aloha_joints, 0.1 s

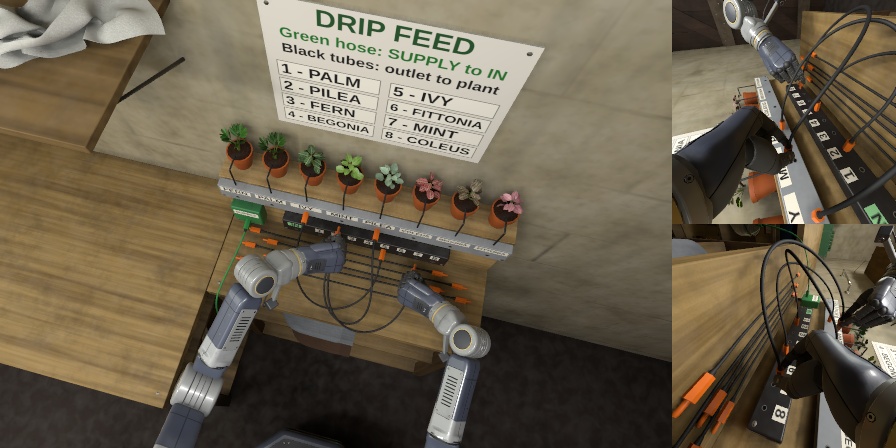R joints 19 44 -17 63 62 -66 -123, 698 -163 859, 82 8 -57, -10 99 0, 1, tips 16 36 124, 16 58 125, 7 45 63, -10 43 56, -22 42 51. L joints 7 55 -22 70 49 -64 -93, 701 39 971, 82 -5 -58, 6 100 -1, 1, tips 15 -35 124, 16 -57 126, 7 -45 63, -10 -43 56, -22 -42 50. Torso joints 498. Base. Camera 345 -47 1985, 36 9 -93, 25 -97 1
[0.120, 0.960, -0.392, 1.230, 0.857, -1.123, -1.627, 0.01, 0.015, -0.035, 0.124, 0.016, -0.057, 0.126, 0.007, -0.045, 0.063, -0.010, -0.043, 0.056, -0.022, -0.042, 0.050, 0.333, 0.776, -0.298, 1.103, 1.081, -1.154, -2.142, 0.01, 0.016, 0.036, 0.124, 0.016, 0.058, 0.125, 0.007, 0.045, 0.063, -0.010, 0.043, 0.056, -0.022, 0.042, 0.051, 0.498, 0.000, 0.000, 0.000]

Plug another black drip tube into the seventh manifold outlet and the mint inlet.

[0.116, 0.962, -0.387, 1.171, 0.889, -1.094, -1.689, 0.00, 0.018, -0.052, 0.118, 0.019, -0.041, 0.120, 0.007, -0.045, 0.063, -0.010, -0.043, 0.056, -0.022, -0.042, 0.050, 0.319, 0.800, -0.290, 1.022, 1.108, -1.135, -2.203, 0.00, 0.017, 0.053, 0.118, 0.019, 0.042, 0.119, 0.007, 0.045, 0.063, -0.010, 0.044, 0.055, -0.021, 0.042, 0.051, 0.498, 0.000, 0.000, 0.000]
